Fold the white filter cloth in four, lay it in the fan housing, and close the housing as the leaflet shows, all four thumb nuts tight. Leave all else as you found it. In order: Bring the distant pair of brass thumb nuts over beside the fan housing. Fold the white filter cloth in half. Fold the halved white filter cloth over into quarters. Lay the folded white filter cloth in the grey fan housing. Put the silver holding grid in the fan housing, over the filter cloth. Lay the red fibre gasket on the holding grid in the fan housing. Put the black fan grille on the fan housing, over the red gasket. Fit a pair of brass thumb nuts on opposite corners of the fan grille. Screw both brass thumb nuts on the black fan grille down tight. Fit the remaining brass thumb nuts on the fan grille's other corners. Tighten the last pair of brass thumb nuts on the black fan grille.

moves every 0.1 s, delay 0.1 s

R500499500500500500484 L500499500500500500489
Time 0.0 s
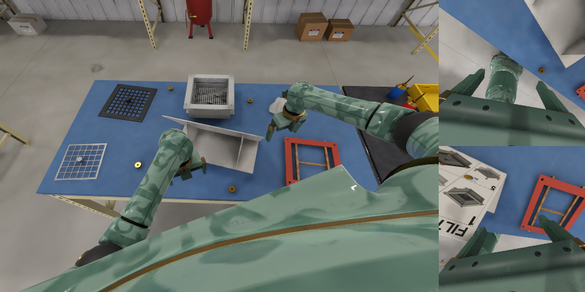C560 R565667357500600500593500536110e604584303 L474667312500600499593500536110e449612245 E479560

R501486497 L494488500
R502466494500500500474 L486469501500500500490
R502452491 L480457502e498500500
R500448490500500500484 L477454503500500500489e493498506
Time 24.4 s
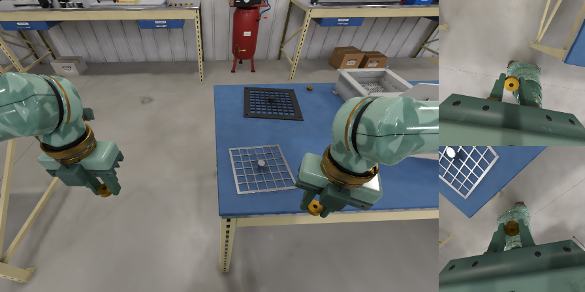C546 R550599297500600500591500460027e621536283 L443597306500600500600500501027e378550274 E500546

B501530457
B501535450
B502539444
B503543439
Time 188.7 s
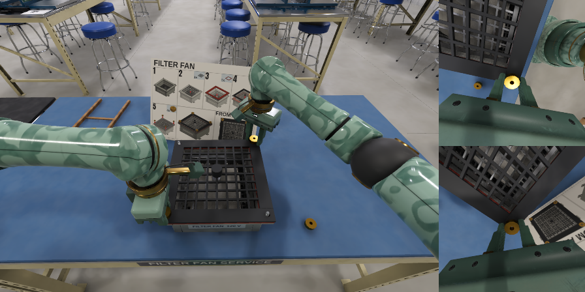C546 R530614360499600500437500578029e574570304 L471613301500600500482500402029e400555294 E500546

R502500500500562500500 L502500499500561500500
R502500500500562500500 L502499499500561500500
R502500500500562500500 L502499498499561500500e500516497
R502500500500562500500 L502499498499562500500
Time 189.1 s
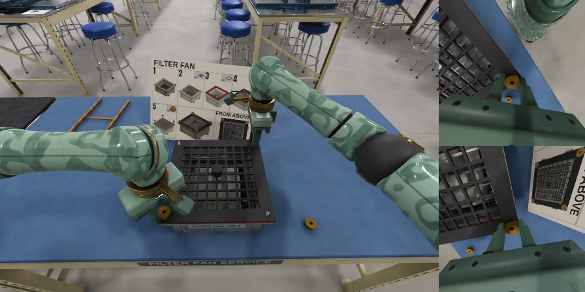C546 R530614360500600500521500598029e575568304 L471613301499600501413500451029e400561293 E500546

R502500500500562500500 L501499498499562499500
R502500500500562500500 L501500498499561499500
R502501500500563500500 L501500498500561500500e502517495
R502501500500563500500 L501499498500562500500
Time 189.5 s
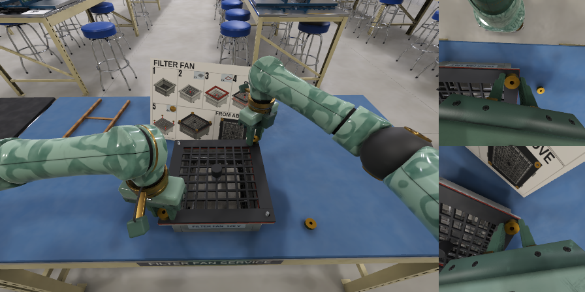C546 R529614360500600500589500545029e576565305 L471613301500600500407500538029e400567291 E500546

R502501500500562500500 L501499498499562500500
R502501500500562500500 L501499499499561500500
R502501500500562500500 L501499499499561499500e504519494
R502501500500562500500 L501499499500561499500
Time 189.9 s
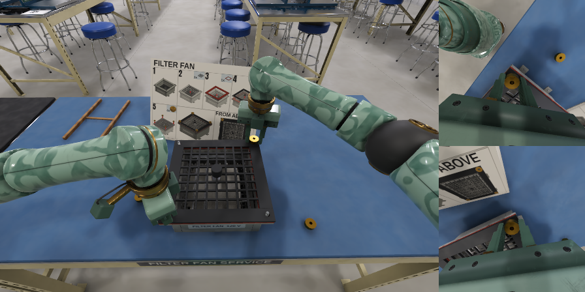C546 R529614360500600500591500458029e577561306 L471613301500600500472500596029e402574290 E500546

R502501500500558500500 L501500499500557500500
R502500500500537500500 L501500499500536500500
R502500500500515500500 L501500500500514500500
hold
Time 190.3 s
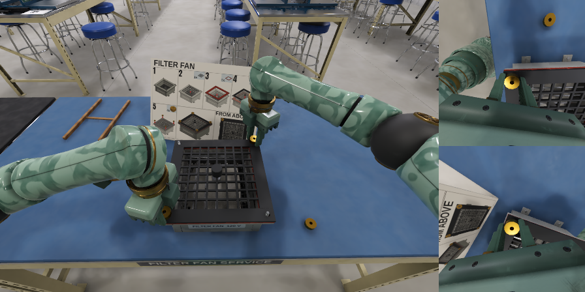C546 R530614360499600500555500417028e578559306 L471613300500600500526500597029e403578288 E500546

hold
R502500500500475499515 L501499499500475500515
R502499500500450499500 L501499499500450500500e496488504
R500499500500440500500 L500499499500439500500
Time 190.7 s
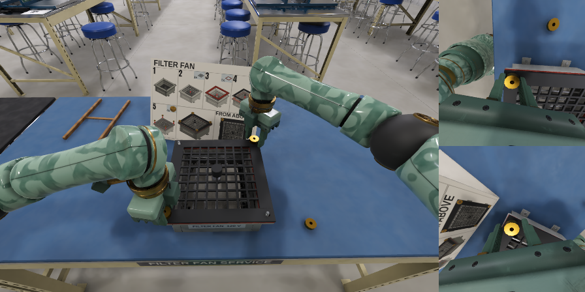C546 R530614360500600500580500440043e577560306 L472613300500600500492500600044e402575289 E500546

R499499499500439500500 L499499500500439500500
R500500499500439500500e497512498 L499499500500439500500e496484504
R500499500500439500500 L500499500500439500500
R500500499500439500500 L500500499500439500500
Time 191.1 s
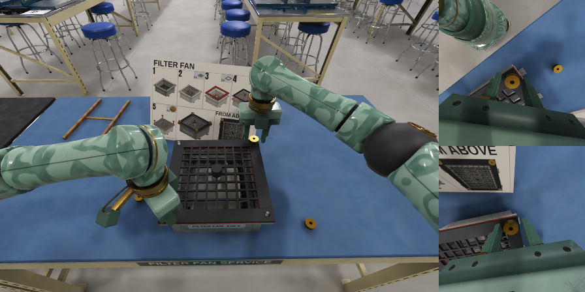C546 R530614360500600500597500525043e576565305 L471613300500600500417500556044e401568291 E500546

R500499499500439500500 L500499499501439500500
R500500499500439499500 L500499499500439500500e498487503
R500499500501439499500 L500499499500439500500
R500500500500439500500 L500500499500439500500
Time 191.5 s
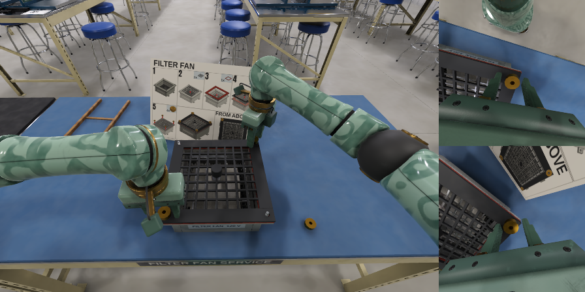C546 R530614360500600500541500591043e575567304 L471613300500600500405500470044e400562293 E500546

R500500500500439500500 L500500500500439500500
R500499500500439500500 L500500500500439500500e500488503
R499499499500438500500 L499499499500439501500
R500500499500438499500 L500499499500439501500
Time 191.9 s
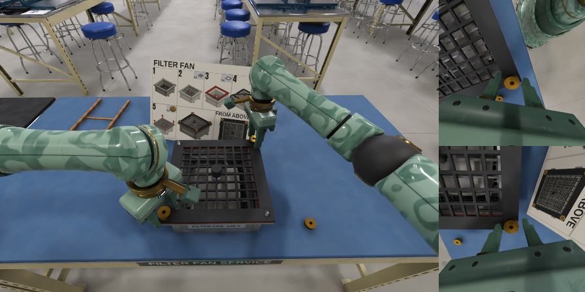C546 R530614360500600499454500589043e573570304 L471613300500600500464500407044e400556294 E500546

R500499499501439500500 L500499500500439500500
R500500500500440500500 L500500499500439500500e500490501
R500500500500439500500 L500499499500439500500
R500499500500439500500 L500500499500439500500
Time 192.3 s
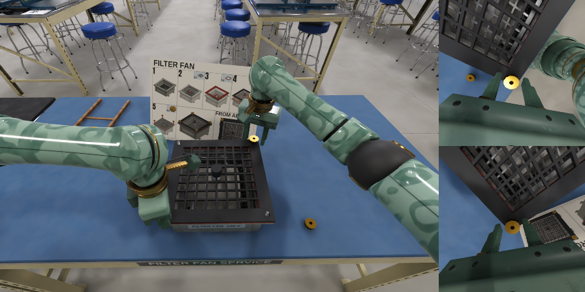C546 R530614360500600500402500520043e572572303 L471613300500600500550500414044e400550295 E500546

R500499499500439500500 L500500500500439500500
R500500499500439499500 L500499500500439500500
R500500499501439500500 L500499499500439501500e502489502
R500499500500439500500 L500499499500439501500
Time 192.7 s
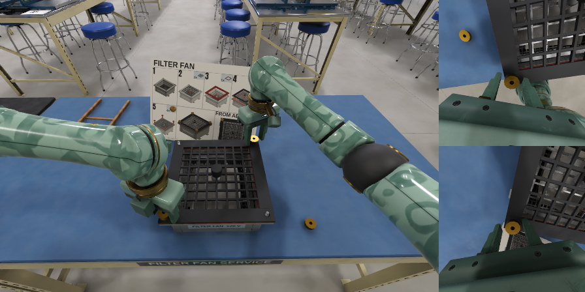C546 R530614360500600500423500436043e571574302 L471613300500600500599500485044e401545296 E500546

R500499500500447500460 L500500499501447500460
R500500500500488500460 L500499500501488500460
R500500499500533500460 L500499499500533500460
R500499499500557500500 L500499500499557500500
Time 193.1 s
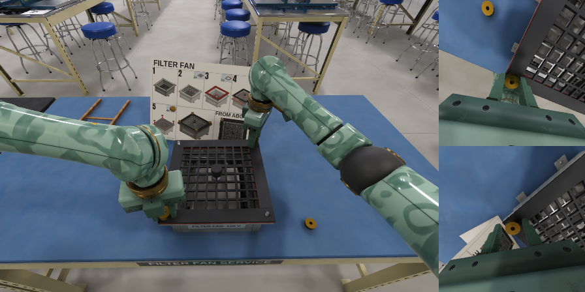C546 R530614360500600500438500422043e570574302 L471613300500600500600500506029e401543296 E500546

R500499499500561500500e502498501 L500499500499562500500e497516498
R502499500501561500473 L500499500500562499500
R502499500501562500500 L501499499500561499500
R501499500500562500500 L501500499500561500500
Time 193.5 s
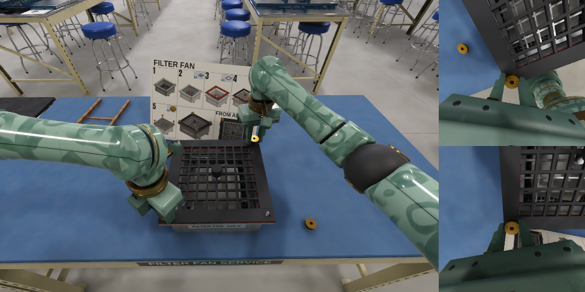C546 R530614360500600500400500500027e572573303 L471613300500600500567500425027e400549295 E500546

R502499500500561500500 L501500499500561500500
R502499500500561500500 L501500499500561500500
R502499500500561500500 L501500499500561500500e500515498
R502499500500561500500 L501500499500561500500
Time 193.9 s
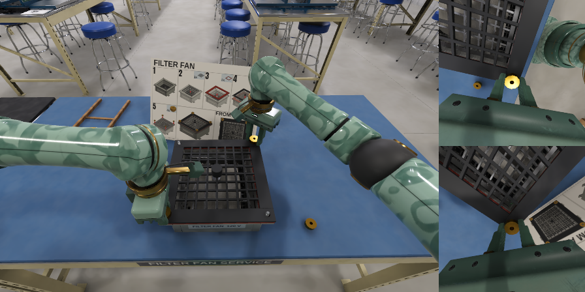C546 R530614360500600500437500578027e573570303 L471613300500600500484500401027e400554294 E500546

R502499500500562500500 L501500499500561500500
R502499500500562500500 L502500499499562500500
R502499500500561500500 L502500498499561500500e501515497
R502499500500561500500e502496500 L501500498499561500500
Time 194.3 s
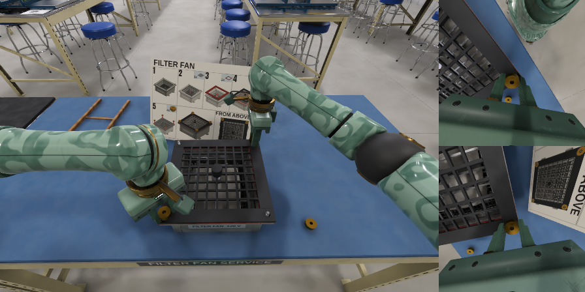C546 R530614360500600500521500598027e575567304 L471613301500600500413500451027e400560293 E500546

R502499500500562500500 L501500498500562500500
R502499500500562500500 L501500498500562500500
R502499500500562500500 L501500498499561500500e502517496
R502499500501562500500 L501499498499561500500
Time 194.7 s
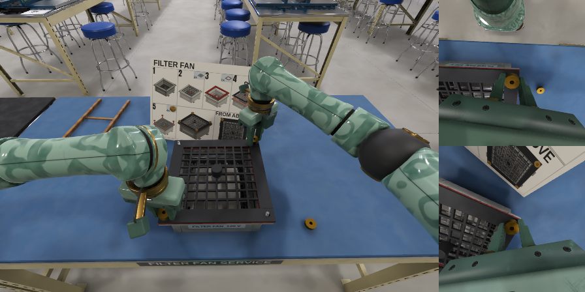C546 R530614360500600500590500544027e576565305 L471613301500600501407500537027e400567291 E500546

R502500500501561500500 L501499498499561500500
R502500500500561500500 L501499499499561500500
R502500500500562500500 L501499499499561500500e504518494
R502500500500562500500 L501499499499561499500
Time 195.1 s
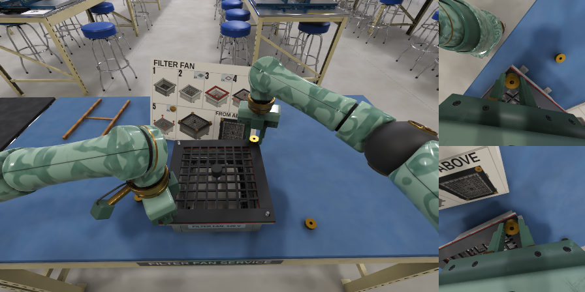C546 R530614360500600500591500458029e577562305 L471613300500600500470500595028e402573290 E500546

R502499500501558500500 L501500499500558499500
R502499500500537500500 L501500499500538500500
R502500500500515500500
hold
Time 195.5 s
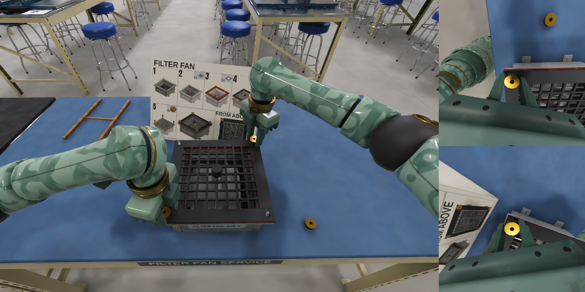C546 R530614360500600500555500417029e577560306 L472614300500600500525500597029e403578288 E500546

L500500500500500500500
hold
hold
R501500499500511500500 L500500500500512500500
R501500499500521500500 L500500500500521500500
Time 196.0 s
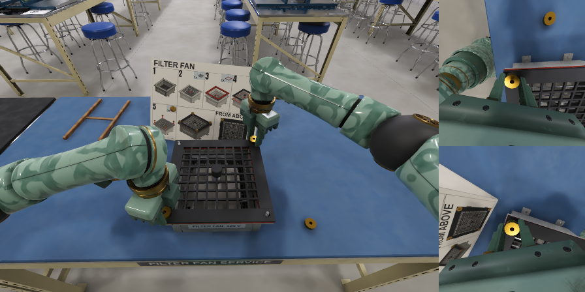C546 R530614361500600500549500413028e578560306 L471614300500600500531500595029e403578288 E500546

R501499499500516500500 L500500500500516500500
L500500500500506500500
hold
hold
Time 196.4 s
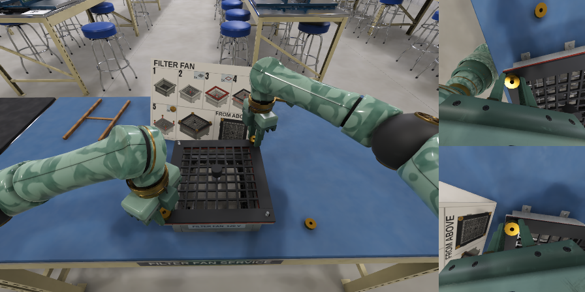C546 R530614360500600500537500407028e578559306 L471614300500600499544500590027e403579288 E500546

R501499499500513500500 L500499500501513500500
R501499499500522500500 L500499500501522500500
R500499499500517500500 L501500500500518500500e504508498
R500500500500507500500
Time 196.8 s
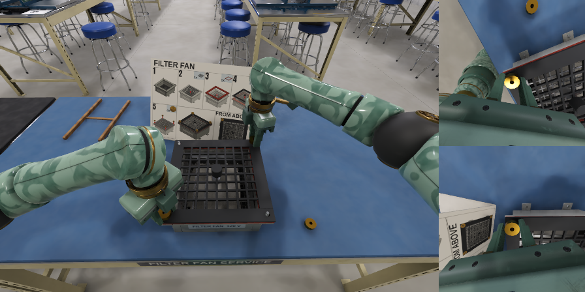C546 R530614360500600500518500402029e578558306 L471614300500600500561500579029e404581287 E500546

hold
R500500500500501500500
hold
R500500500500501500523 L501500500501500500523
hold
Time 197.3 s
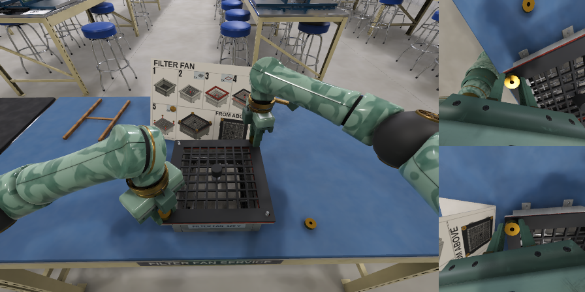C546 R530614360500600500517500401031e578558306 L471613300500600499562500578029e404581287 E500546

hold
R500499499
R500495499 L500496499
R501480499 L500480499
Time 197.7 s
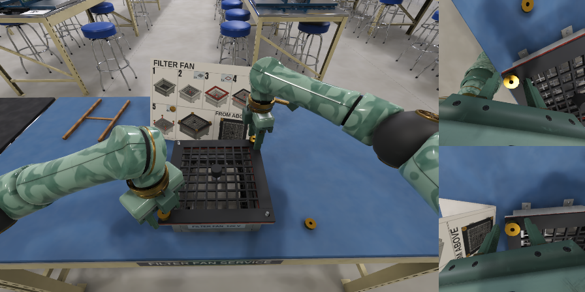C546 R530614360500600500516500401052e578558306 L471613300500600500562500578052e404581287 E500546

R500463499 L499463500
R500453499 L499454500
R500455499 L500456499499500500500
R500472500 L500472499
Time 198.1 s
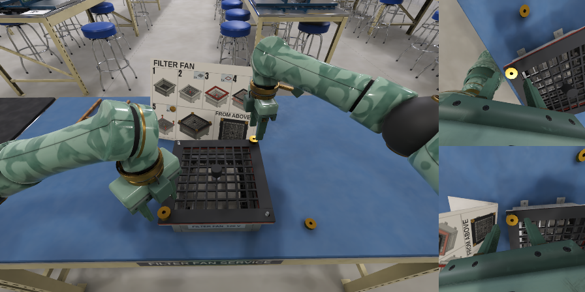C546 R530599360500600501516501401052e579548307 L471598300500600501562499578052e403564294 E500546

R500490500
L500499500
hold
R501500498500496500500 L499500500500497500500
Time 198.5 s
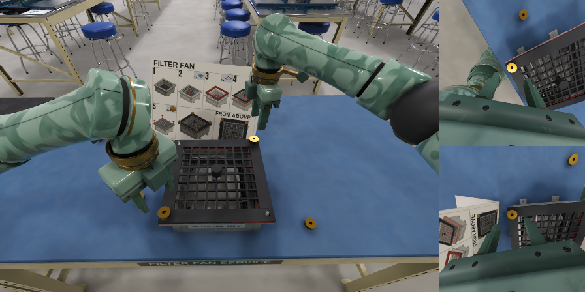C546 R530594360500600500516500401052e579546307 L471593300500600500562500578052e403561295 E500546

R505502491500479500500e509510498 L494501504500480500500
R510505484500460500500e517517495 L489503509500461500500e488494494
R512507481499451500500e521518493 L487503511500452500500e485492493
R513507481500449499500e519517493 L486503511501450500500e485490492
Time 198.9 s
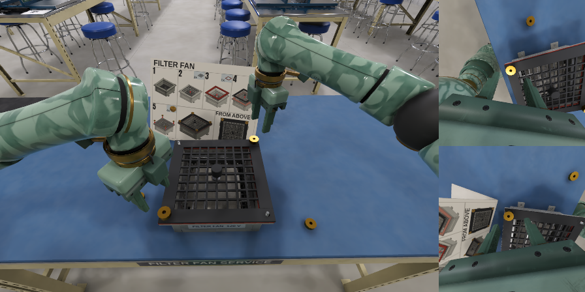C546 R533595356500600500552500415052e585552305 L468594303500600499529500596052e399559293 E500546

R512507481500449499500e518518492 L486503511501450500500e486488492
R512506481499449500500e517518491 L486502511500450500500e487488492
R512507480499449500500e516519490 L486503510500451500500e488489492
R512507480499448500500e515519490 L486503511500451500500e489489492
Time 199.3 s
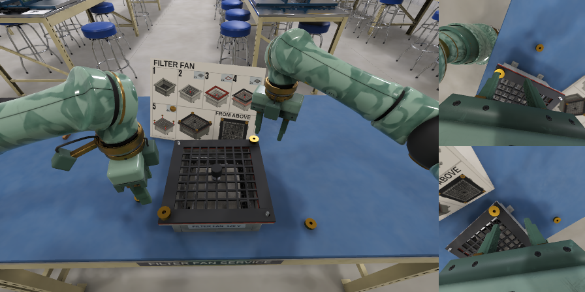C546 R538598348500600500596500474052e593560301 L462595308501600500457500590052e393554289 E500546

R512506481499449499500e513518489 L486503511500451501500e490490493
R512506481499449499500e512518489 L486503510500450501500
R512507481500449500500e514514488 L486502511501450500500
R512507480500449500500e516511488 L487503511501451500500
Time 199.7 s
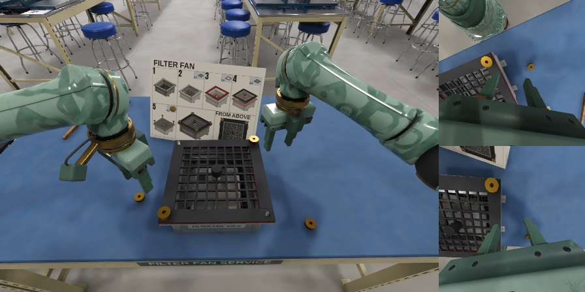C546 R543601340500600500588500547052e599567296 L456597313500600500408500539052e389550286 E500546

R512506481500449499500e516506488 L488503510500451500500
R512507481499449499500e515506488 L488505508500451500500
R512506481499449500500e515505488 L488504509501450501500
R512507480499449500500e515508487 L489505509500450501500
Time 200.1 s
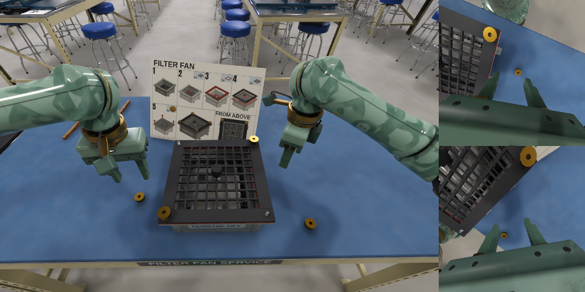C546 R548604332500600500532500595052e606570291 L451599317500600500405500467052e386547284 E500546

R512507481500449500500e514507486 L489504509500451500500
R512506481500449499500e514505486 L489505508500451500500
R512506481500449499500e513506485 L490507507500450501500
R512507481499449500500e513507484 L492511506500450501500
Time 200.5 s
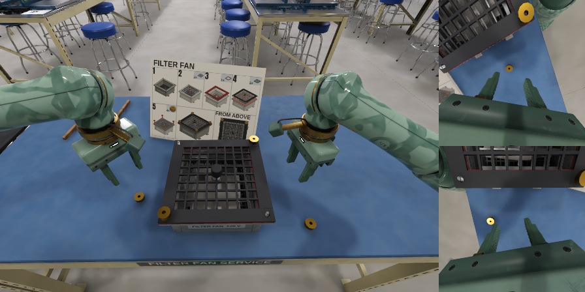C546 R553607324500600501459499591052e612573285 L446601321500600500451500413052e385545283 E500546

R512507482499449500500e512507484 L494512506501451500500
R511506482500449500500e513505485 L494512505501451500500
R510506483500448500500e511507485 L493511505500450500500
R510507484500448500500e510505485 L493512505500450500500
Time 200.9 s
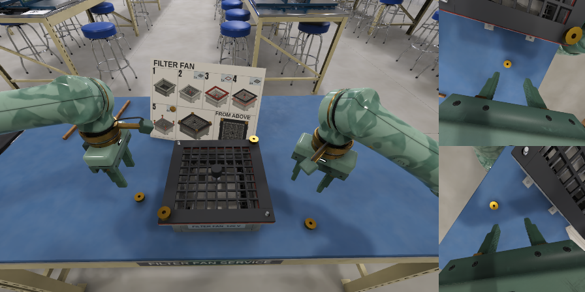C546 R558609317500600501408499539052e617576278 L443606323500600500522500402052e384544282 E500546

R510508484500449500500 L495514503500450501500
R510510485500449499500 L498516501500451501500
R509513486500449499500e505512482 L499517500500451500500
R508516487499449500500e504513481 L499518500501450500500
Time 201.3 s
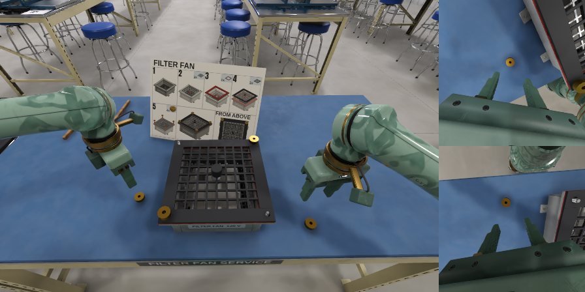C546 R563614310500600500406500465052e620581271 L441613325500600500581500442052e385544283 E500546

R508517487499449500500e504513480 L499518500501450500500
R508516488500452500500e502514481 L500516500500454500500
R505509492500469500500e501510488 L500509500500471500500
L500503499500489500500
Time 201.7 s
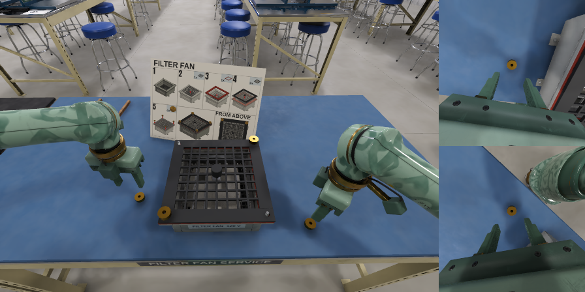C546 R566620305500600500451500413052e621586263 L441620325500600500600500507052e386545283 E500546

hold
hold
hold
L500500500
R500511500 L500510501
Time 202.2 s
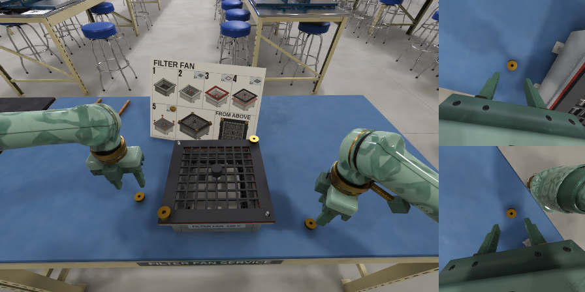C546 R566620305500600500454500411052e621586263 L441620325500600500599500510052e385545283 E500546

R501530500 L500529503
R501540500 L500539504
R501537500 L500536503
R500530500e485524481 L500529501
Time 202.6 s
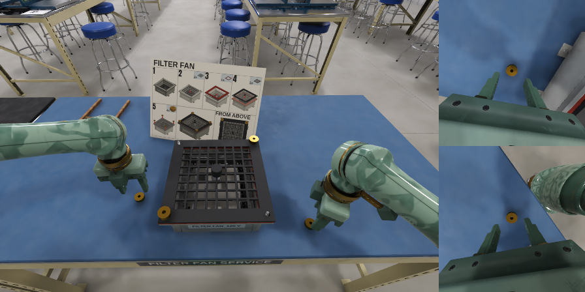C546 R566633305500600499454499411052e616596256 L441632326500600499599500510052e388553285 E500546

R500525499501499500500 L500524500
R500518499 L500517500
L500508500
R500501500
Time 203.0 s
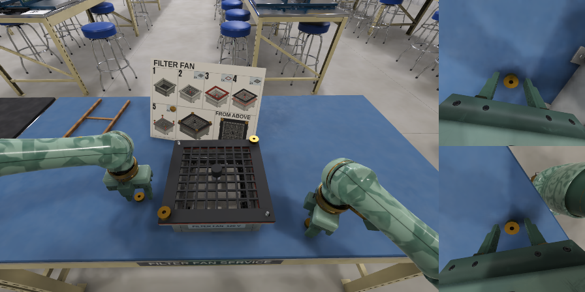C546 R567642305500600499455499411052e612602251 L441642327500600500599500510052e390557286 E500546

hold
R500500499500500500460 L500499499500500500460
R500500500500500500460 L500499499500500500460
R500500500500500500467 L500500499500500500464
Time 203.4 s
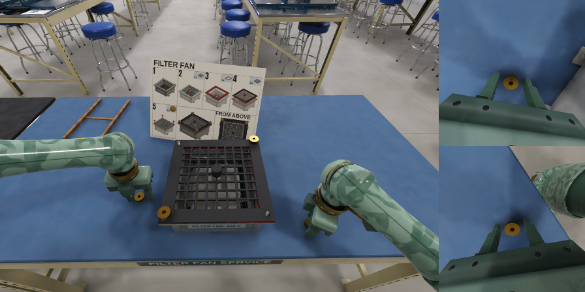C546 R567642305500600500455500411029e612602251 L441642327500600500599500510029e389557286 E500546

hold
hold
hold
R499478499500493500500 L501476501500489500500
R498456499500485500500 L502453502500478500500
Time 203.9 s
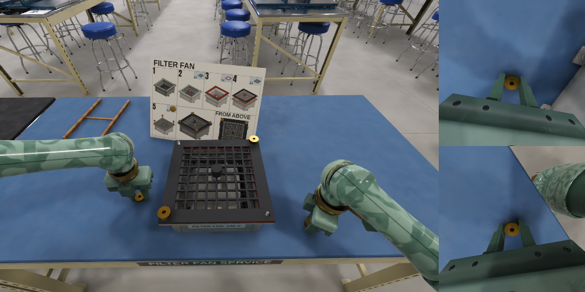C546 R567642305500600499456499410029e613600253 L441641326500600499599500512029e389555286 E500546

R497447499500481500500 L503443504500474501500
R494450498500481500500 L506447507500473501500
R488454498499481500500 L513453514500473500500
R480460497499481500500 L519461521500473500500
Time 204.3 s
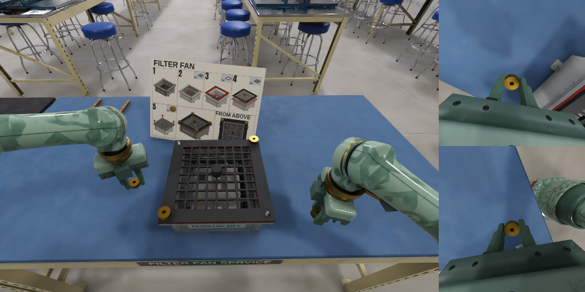C546 R564621305500600501481501402029e620586266 L443619329500600500588500548029e389543287 E500546

R470466496499481500500 L526469529500474500500
R463472494500481500500e484474541 L532475535500474500500
R457476494500482500500e477475542 L535479538500474500500
R453479493500482500500e469474543 L536480539501473500500
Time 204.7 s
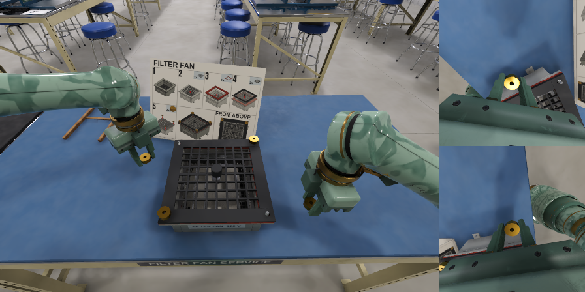C546 R551607303501600500509500400029e613575282 L455606342500600499563501578029e404535297 E500546

R451480493499481500500e463476541 L536480540501474501500
R454481493500482501500 L534482537501476500500
R471487495500489501500 L522488523502485500500
R488495497 L509496508502494500500
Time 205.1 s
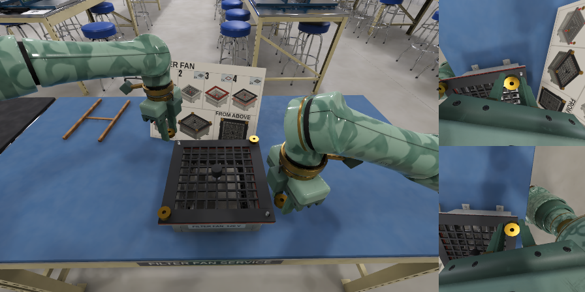C546 R532600300500600500534500406029e599567296 L469599357500600499531501595029e423532304 E500546

hold
hold
L499499500
hold
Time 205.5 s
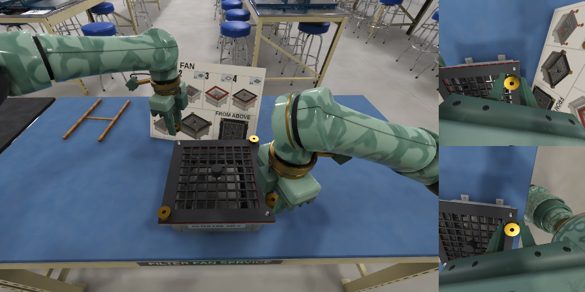C546 R531599300500600500535500406029e599567296 L470599358500600500529500596029e423532305 E500546

R501506500 L499505501
R501517501 L499517502
R501524502 L499525504
R501525502 L498526504
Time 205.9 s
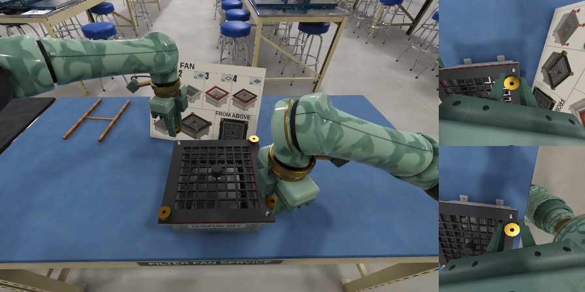C546 R531604301500600500535500406029e599573294 L470603359500600500529500596029e424536305 E500546

R501521501 L499521502
R500514500 L499514500
R500510499 L500510500
R500508499500499500500 L500508500
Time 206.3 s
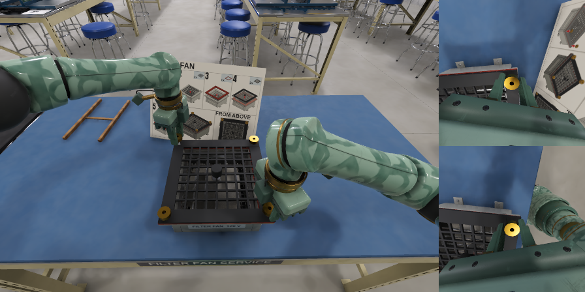C546 R531612301500600500534500406029e599579291 L469611360500600500529500596029e425540306 E500546

R500509499500511500500 L500509499500512500500
R501506499500533500500e503499500 L501508498499533500500
R501503500500548500500e505492502 L502505499499549500500
R502501500500554500500 L502501499499555500500
